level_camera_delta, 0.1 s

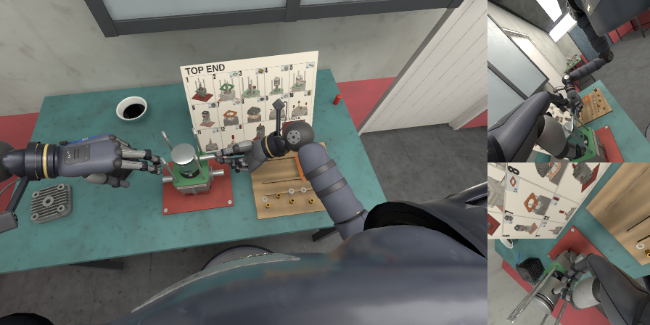R -66 562 307, -99 2 -14, -1 98 17, 6, tips 15 36 124, 24 57 125, 6 57 125, -10 43 56, -22 42 51. L -221 449 196, 41 91 12, -87 42 -24, 74, tips 15 -2 125, 24 -91 125, 6 -91 125, -10 -40 66, -21 -39 60. Base. Head -16 63. Camera 732, 0 89 45, 100 0 0

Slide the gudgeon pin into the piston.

R498498500500499499494t501510497i499494498m500496498r500500500l501499500 L500500500500500500501t500501500i500500500m500499500r500500499l500500500 B500500500 E500500
